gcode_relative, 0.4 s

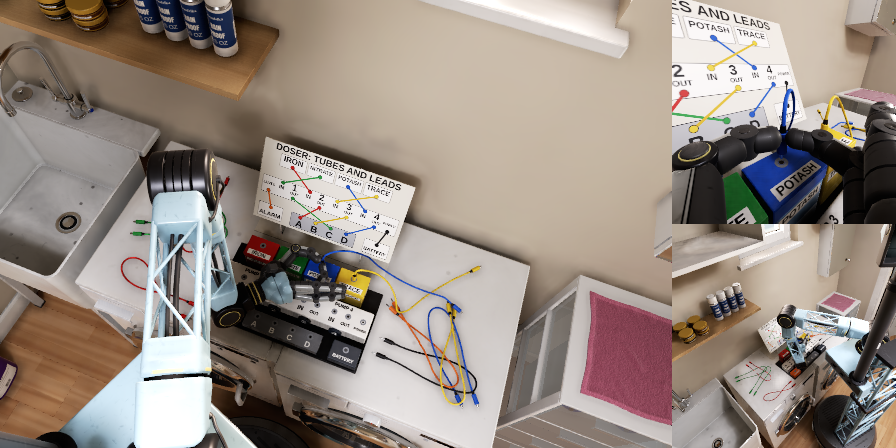R 616 185 147, 92 -38 1, -38 -92 1, 3, tips 0 -15 159, 30 102 174, 0 11 161, -30 95 176. Base. Camera 169 -161 1401, 39 28 -88, 64 -76 5

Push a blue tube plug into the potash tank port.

G91 G1 X2.2 Y-0.4 Z-7.5 A0.0 B0.0 C0.0 S0.0
